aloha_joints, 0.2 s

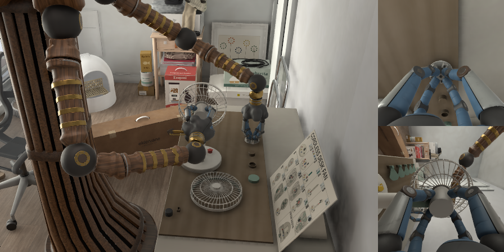R joints 79 39 -113 97 131 -57 -55, 524 -9 1057, 0 100 0, 70 0 71, 50, tips 0 -33 178, 35 1 178, -1 36 177, -35 0 178. L joints 31 54 -88 58 58 -73 -110, 769 223 827, 0 0 -100, 78 63 0, 15, tips 0 15 179, 16 -1 178, -1 -19 179, -18 0 178. Torso joints 533. Base. Camera 623 -1470 1886, -9 85 -52, 99 10 0
[0.548, 0.948, -1.541, 1.020, 1.005, -1.275, -1.916, 0.08, 0.000, 0.015, 0.179, 0.016, -0.001, 0.178, -0.001, -0.019, 0.179, -0.018, 0.000, 0.178, 1.370, 0.677, -1.967, 1.697, 2.286, -0.987, -0.963, 0.26, 0.000, -0.033, 0.178, 0.035, 0.001, 0.178, -0.001, 0.036, 0.177, -0.035, 0.000, 0.178, 0.533, 0.000, 0.000, 0.000]

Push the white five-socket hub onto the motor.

[0.622, 0.951, -1.558, 1.156, 0.975, -1.310, -1.832, 0.00, 0.000, -0.006, 0.166, -0.011, 0.000, 0.160, 0.000, 0.012, 0.159, 0.011, 0.000, 0.159, 1.371, 0.678, -1.969, 1.697, 2.286, -0.986, -0.960, 0.18, 0.000, -0.005, 0.163, -0.007, 0.001, 0.152, -0.002, -0.002, 0.155, 0.005, -0.002, 0.154, 0.533, 0.000, 0.000, 0.000]
